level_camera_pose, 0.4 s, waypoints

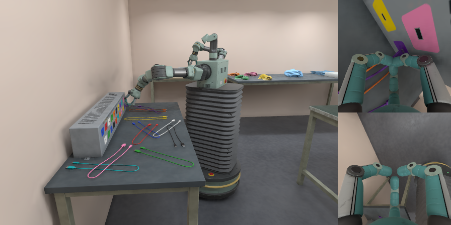R 230 218 2319, -23 93 29, 58 37 -73, 13, tips 0 -14 133, 12 7 133, -12 7 133. L -330 436 1594, -56 83 -5, -82 -56 -6, 0, tips 0 1 131, 7 -6 132, -7 -6 132. Base. Camera 487, 0 30 95, 100 2 0
R558554830477593529558537427013t500500500i500500500m500500500 L417609649444583495418444494000t500500500i500500500m500500500 B500500500

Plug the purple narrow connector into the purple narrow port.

L413608648437578494422437494017t500484484i477515476m523515476
